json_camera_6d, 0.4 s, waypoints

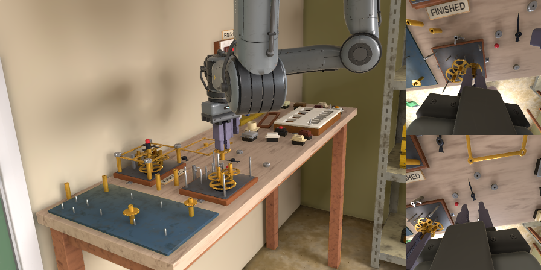R 88 -10 1248, 6 95 29, 56 -27 78, 26. L 53 26 1101, 5 95 30, 81 -22 55, 10. Base. Camera 455, -6 -95 -30
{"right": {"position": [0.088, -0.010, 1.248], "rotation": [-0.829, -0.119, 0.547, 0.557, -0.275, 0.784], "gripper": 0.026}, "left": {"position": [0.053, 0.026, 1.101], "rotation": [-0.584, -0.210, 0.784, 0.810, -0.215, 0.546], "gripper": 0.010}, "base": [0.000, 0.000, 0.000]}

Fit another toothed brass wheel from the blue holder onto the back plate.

{"right": {"position": [0.088, -0.010, 1.248], "rotation": [-0.824, -0.122, 0.553, 0.564, -0.277, 0.778], "gripper": 0.026}, "left": {"position": [0.053, 0.040, 1.105], "rotation": [-0.586, -0.210, 0.783, 0.809, -0.216, 0.548], "gripper": 0.000}, "base": [0.000, 0.000, 0.000]}
